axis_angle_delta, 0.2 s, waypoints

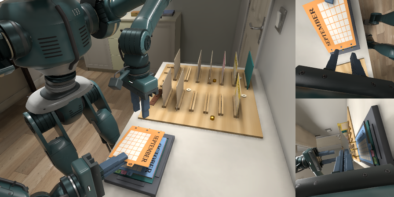R 477 -130 94, 19 98 -7, 3 -8 -100, 2. L 434 2 154, 0 -1 -100, -98 18 0, 32. Base. Camera 768 -346 521, -54 62 -56, 78 63 -6

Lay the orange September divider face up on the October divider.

right position: -0.2 0.7 -0.2; rotation: 0.11 -0.99 0.04 0.1; gripper: 0.0
left position: 0.0 0.0 0.0; rotation: -0.88 0.00 0.47 0.3
base: 0.0 0.0 0.0
